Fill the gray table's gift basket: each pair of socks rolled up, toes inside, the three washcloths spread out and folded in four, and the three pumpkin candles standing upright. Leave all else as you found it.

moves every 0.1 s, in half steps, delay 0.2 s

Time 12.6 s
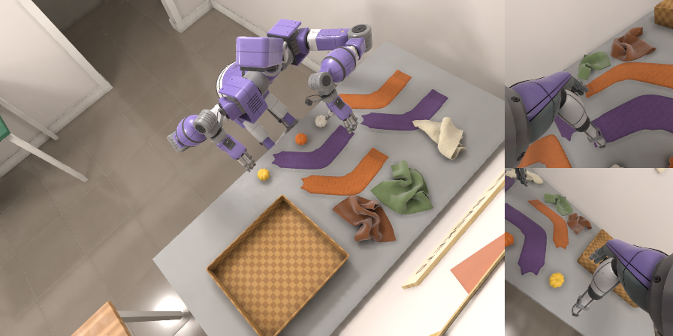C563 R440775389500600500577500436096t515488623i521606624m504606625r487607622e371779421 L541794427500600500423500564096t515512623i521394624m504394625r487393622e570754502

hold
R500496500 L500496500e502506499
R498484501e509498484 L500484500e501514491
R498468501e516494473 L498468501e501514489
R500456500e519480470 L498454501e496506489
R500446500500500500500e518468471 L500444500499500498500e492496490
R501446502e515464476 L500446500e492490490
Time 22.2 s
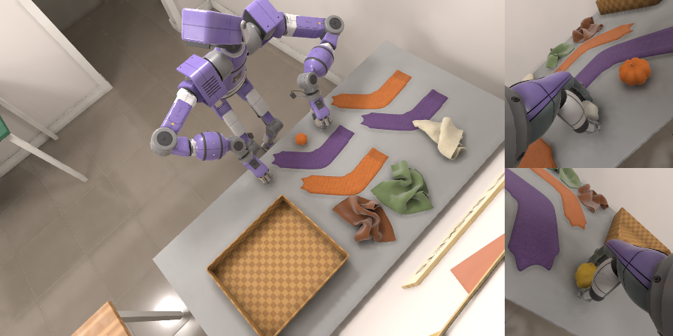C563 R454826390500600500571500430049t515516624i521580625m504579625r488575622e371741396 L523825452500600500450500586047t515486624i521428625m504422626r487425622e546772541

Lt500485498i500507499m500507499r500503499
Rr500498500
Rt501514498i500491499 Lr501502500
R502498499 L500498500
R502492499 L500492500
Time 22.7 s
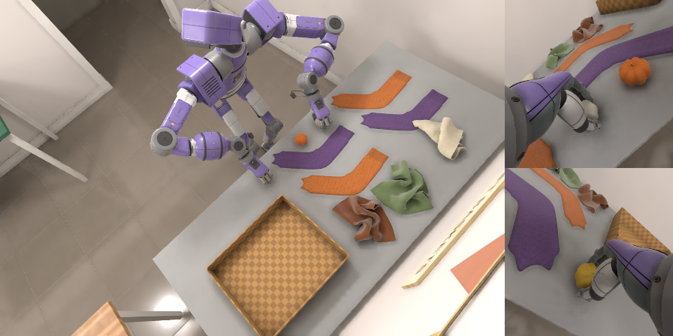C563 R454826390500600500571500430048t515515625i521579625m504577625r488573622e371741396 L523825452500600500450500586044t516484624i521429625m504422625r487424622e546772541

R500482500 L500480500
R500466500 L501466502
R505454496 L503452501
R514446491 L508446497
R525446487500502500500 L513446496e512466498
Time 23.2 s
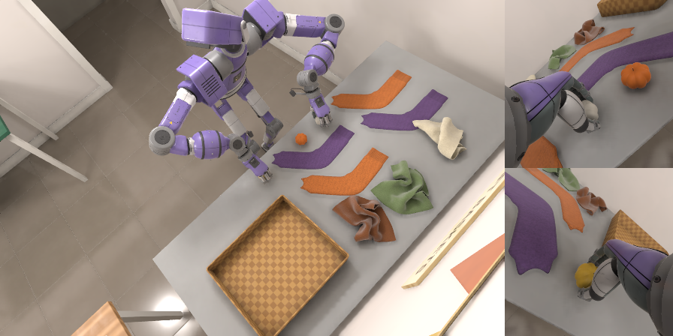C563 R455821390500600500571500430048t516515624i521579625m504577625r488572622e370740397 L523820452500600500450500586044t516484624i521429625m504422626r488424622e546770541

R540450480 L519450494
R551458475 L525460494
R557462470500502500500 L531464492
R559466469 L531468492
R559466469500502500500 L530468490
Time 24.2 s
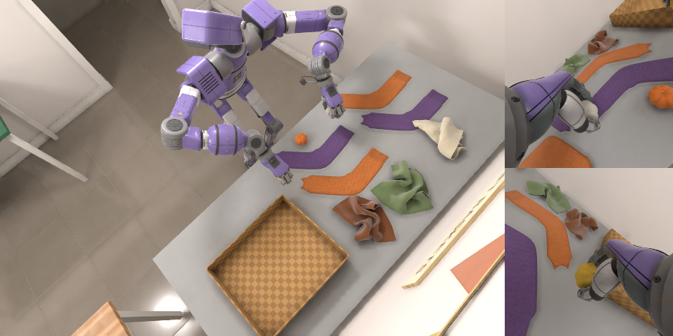C563 R480800377500600501569501428048t516515624i521579625m504577625r488572622e390725393 L536800448500600500450500586044t516484624i521429625m504422626r488424622e549759541

R532482483499502498500 L515482495
R521488489 L511490496
L506494498
hold
R500500500
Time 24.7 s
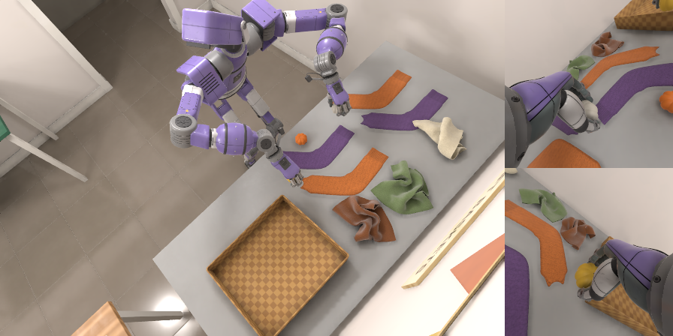C563 R489795372500600500568500427048t516515624i521579625m504577625r488572622e400722393 L541795447500600500450500586043t516484624i521429625m504422626r487424621e549757540

Rt499514498
hold
B501499500
B501497500
B501494500
B502491500
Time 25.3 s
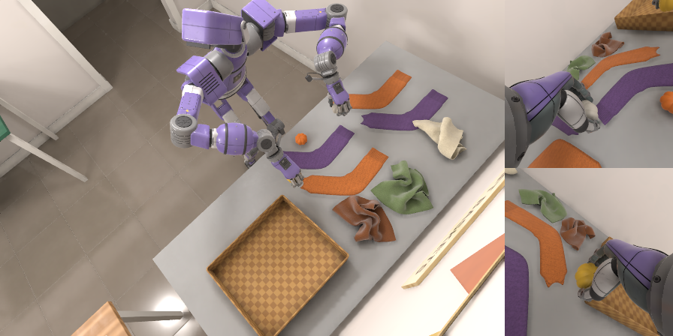C563 R489795372500600500568500427048t515515624i521579625m504578625r488572622e400722393 L541795447500600500450500586043t516484624i521429625m504422626r487424621e549756540

B503488500
B503485500
Rt501514498 B503482500
B504480501
B505478501
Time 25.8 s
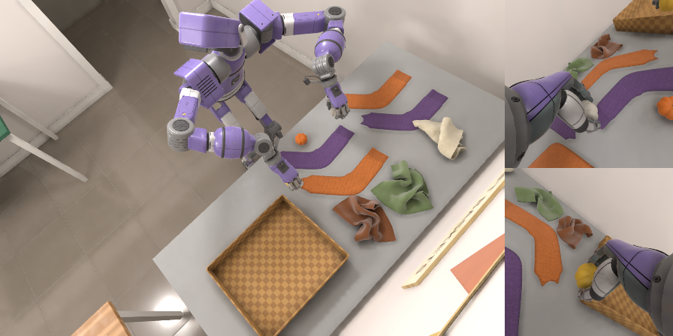C563 R486795368500600500568500427048t514515624i521579625m504578625r488572622e397722389 L538795442500600500450500586043t516484624i521429625m504422626r487424621e546756536

B505476500
B505474500
B506472500
B506470501
B506468501
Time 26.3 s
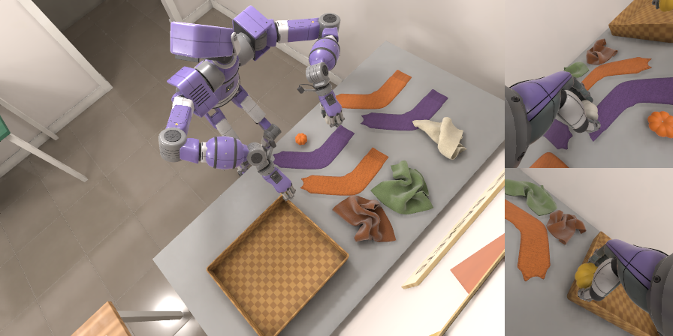C563 R479795358500600500568500427048t515515624i521579625m504578625r488572622e390722379 L531795433500600500450500586043t516484624i521429625m504422626r487424621e539756526

B507466501
Lt498485498i499507499m501506499r501502500 B508464500
B508463500
B508461500
B508461501
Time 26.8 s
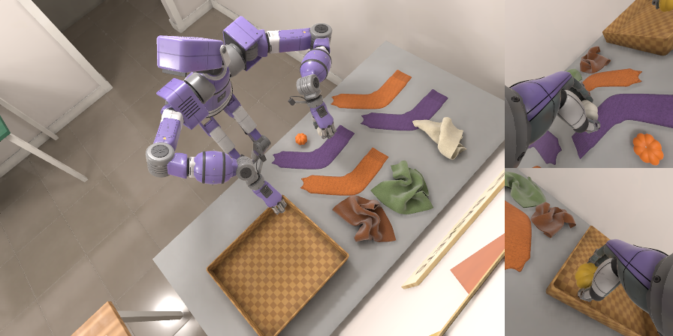C563 R469795345500600500568500427048t515515624i521579625m504578625r488572622e380722365 L521795419500600500449500586044t515484624i521430625m504422626r487424622e529756512

B508460501
Rt502514498 B508459501
Lt501485498 B508459500
B509458500
B509458500
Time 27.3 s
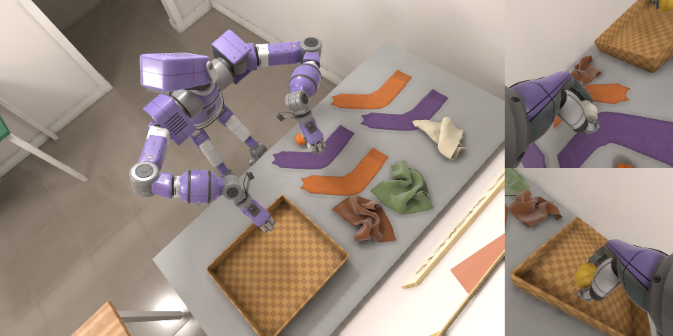C563 R458795327500600500569500427048t515515624i521579625m504578625r488572622e368722348 L509795402500600500449500586044t514485624i521430626m504422626r488424622e517756496

L500500500 B509458501
B509458501
B508459501
B508459500
Lt502484498 B508459500
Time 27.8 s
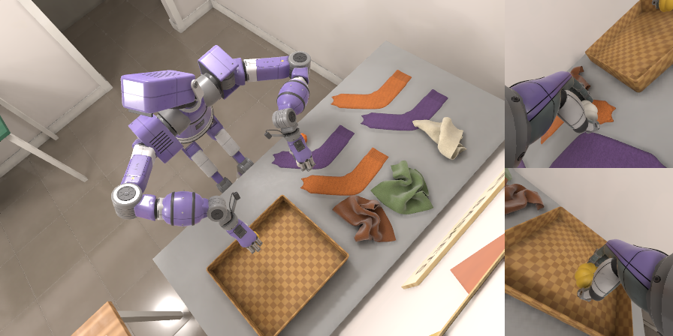C563 R445795309500600500569500427048t516515624i521579625m504577625r488572622e356722330 L496795384500600500449500586044t514485624i521430625m504422626r488424622e504756478

B508461500
B508462501
B508463501
B508464501
B507466500
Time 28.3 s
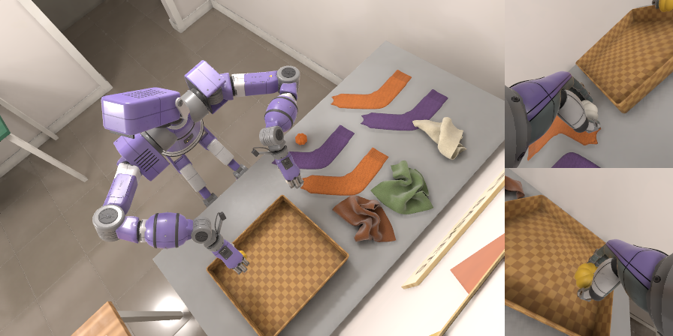C563 R433795292500600500569500427048t516515624i521579625m504577625r488572622e344722312 L484795367500600500449500586043t516484625i521430626m504422626r488424622e492756460

Rt500515498 B506468500
B506470500
B506472501
B505474501
B505476500
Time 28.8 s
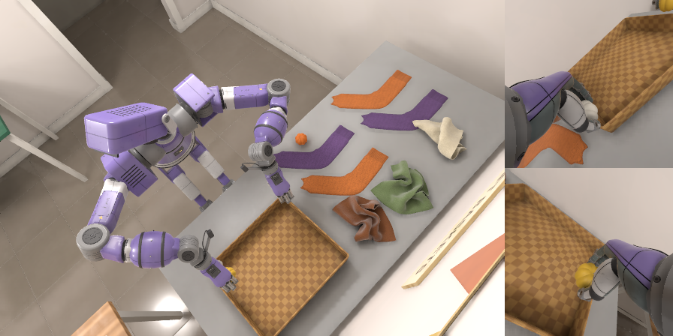C563 R423795278500600500569500428048t516515624i521579625m504577625r488572622e334722298 L474795352500600500449500586043t516484625i521430626m504422626r488424622e482756446

B505478500
B504480500
B503483500
B503486500
B503489500
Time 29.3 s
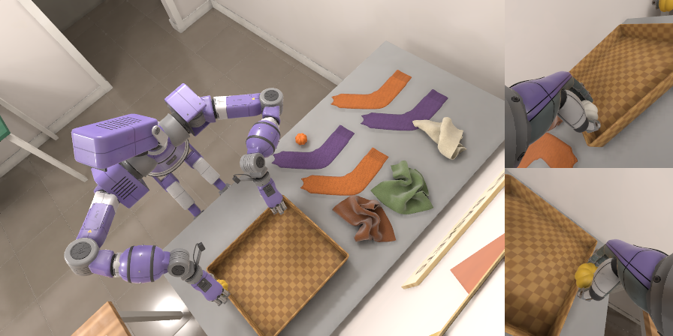C563 R416795267500600500569500428048t516515624i521579625m504577625r488572622e327722287 L467795342500600500449500586043t516484625i521430626m504422626r488424622e474756436

B502491500
B501493500
hold
Lt499485498i499506498
hold
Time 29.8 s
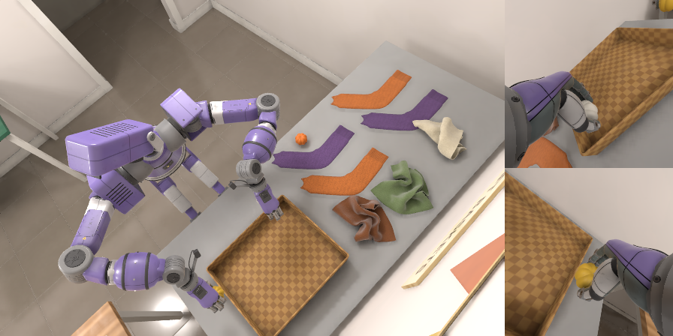C563 R412795262500600500569500428048t516515624i521579625m504577625r488572622e323722282 L463795337500600500449500586043t516484625i521430626m504422626r488424622e471756431

hold
Rt499514497m501495499
hold
hold
hold
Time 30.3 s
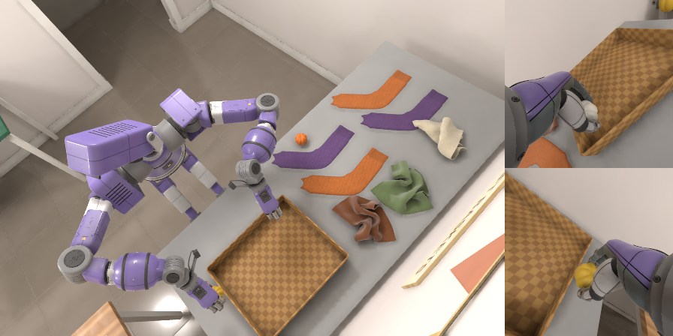C563 R412795262500600500569500428048t515515624i521579625m504577625r488572622e323722282 L463795337500600500449500586043t515484625i521430625m504422626r488424622e471756431

R507502502
R518504504500498500500
R535506509500496500500
R547508514500496500500t501514498
R559512518500494500500e552518499
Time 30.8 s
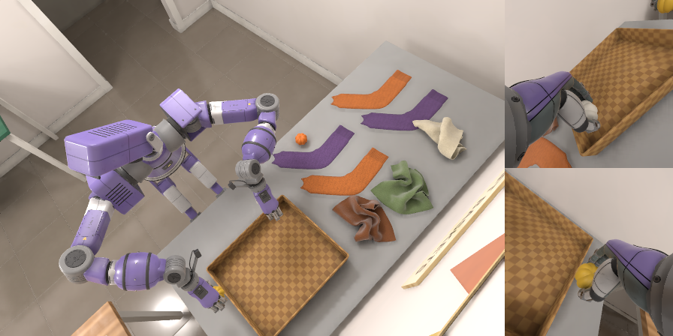C563 R414795263500600500569500428048t514515624i521579625m504578625r488572622e325722282 L463795337500600500449500586043t515484625i521430625m504422626r488424622e471756431

R567514517500494500500e554530499
R565520516500494500500e552544497
R556524515500494500500e544540500
R540534512e538540500
R525538506499498498500t502515498e523544499 Le499498498
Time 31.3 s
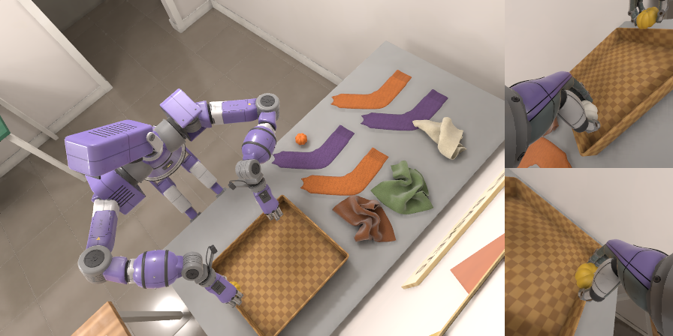C563 R429798267500600500573500431048t515515624i521579625m504578625r488572622e338728282 L463795337500600500449500586043t515484625i521430625m504422626r488424622e471757431

R512546504e507548496
R504552501e505548496
R500554500e503548497
R500554500e499548498
R500546500e500544500
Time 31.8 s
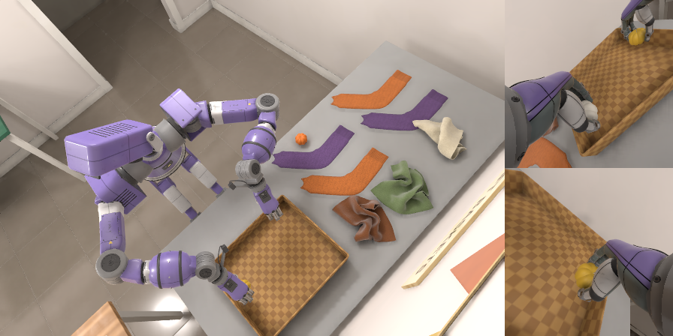C563 R435809269500600500574500433048t516515624i521579625m504578625r488572622e344739282 L463795337500600500449500586043t515484625i521430625m504422626r488424622e471756431

R500540500e498538501
R500530500e498532501
R500518500e498522501
R500506500
hold
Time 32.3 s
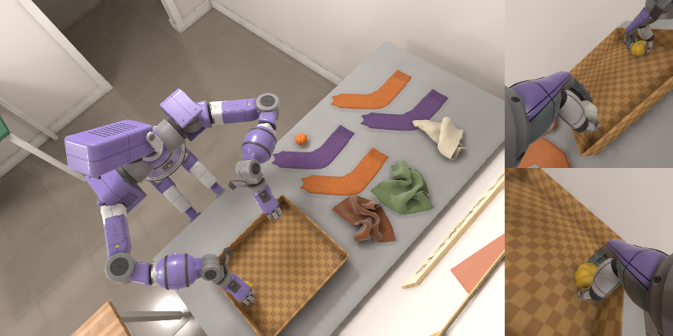C563 R435821269500600500574500433048t516515624i521579625m504578625r488572622e344750282 L463795337500600500449500586043t515484625i521430625m504422626r488424622e471757431

R500500500
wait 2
R500500500
R500502500
R500506500
R500508500
R500510500e498514501
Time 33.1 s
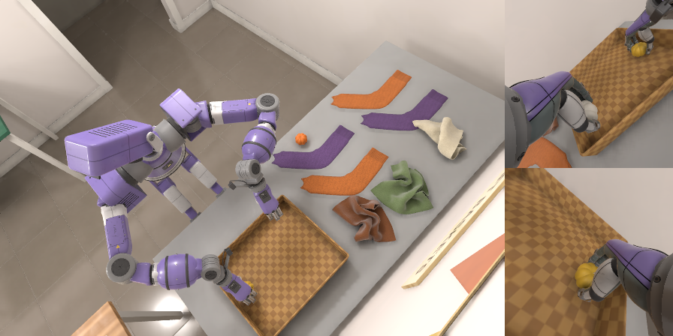C563 R435822269500600500574500433048t516515624i521579625m504578625r488572622e344752282 L463795337500600500449500586043t515484625i521430625m504422626r488424622e471756431

R500510500e496518501
R498510501500498500500
R500506500
R498508501
R498510501
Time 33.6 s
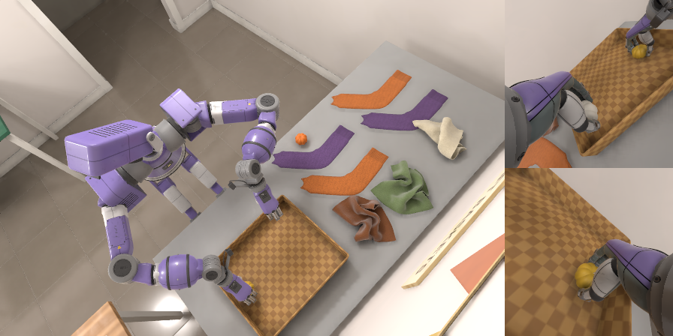C563 R435825269500600500575500433048t516515624i521579625m504578625r488572622e344754282 L463794337500600500449500586043t515484625i521430625m504422626r488424622e471756431

R500500500
hold
hold
hold
R500498500
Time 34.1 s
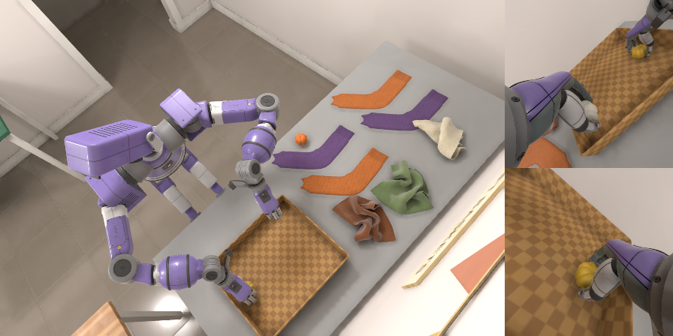C563 R435825269500600500575500434046t516516624i521579625m504577625r488572622e344754282 L463795337500600500449500586043t515484625i521430625m504422626r488424622e471756431

hold
Rt501509499i500494499m500496499
Rt500503500i500498500m500499500
Rt500499500i500501500m500501500r500501500
Rt500499500i500502500m500502500r500502500
Rt500499500i500502500m500502500r500503500
Rt500498500i500502500m500503500r500503500
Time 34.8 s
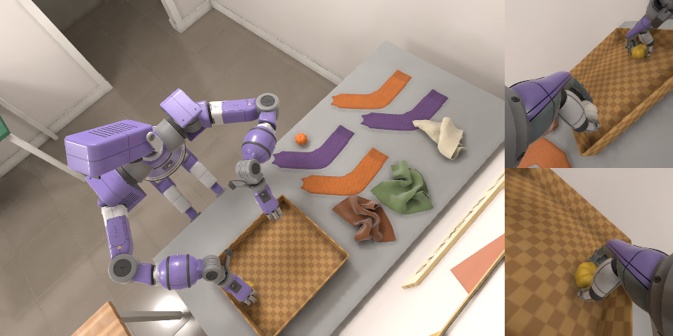C563 R435825269500600500575500434049t516515624i521580625m504578625r488573622e344754282 L463795337500600500449500586043t515484625i521430625m504422626r488424622e471756431

Rt500493500i500506500m500506500r500508500
Rt500488500i500511500m500511500r500516500
Ri500508500m500510500r500515500
Lt501485497i500505499m500506499r500503499
hold
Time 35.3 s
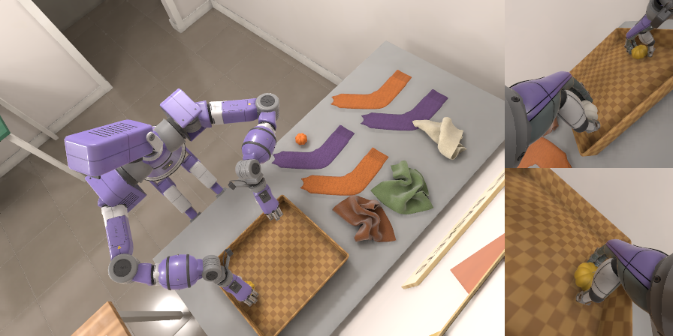C563 R435825269500600500575500434068t515505624i522590625m504588625r488587622e344754282 L463795337500600500449500586043t515484625i521430625m504422626r488424622e471756431

hold
hold
hold
R500492500
R500482500
R500464500e501464497 Lt499486498i499506499
